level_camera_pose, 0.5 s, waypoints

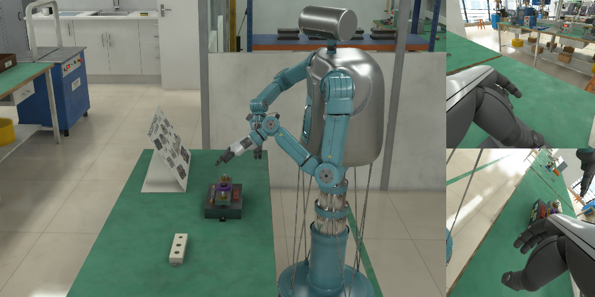R 150 879 2105, 0 100 -2, -19 -2 -98, 44, tips 15 17 125, 24 76 126, 7 77 126. L -6 773 1795, -59 72 35, 53 3 85, 47, tips 15 -4 125, 15 -89 126, 6 -43 74. Base. Camera 983, 0 38 93, 100 1 0
R538720776500600498481498402044t500500500i500500500m500500500 L499693699441572535553503585047t500500500i500500500m500500500 B500500500

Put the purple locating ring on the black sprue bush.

done
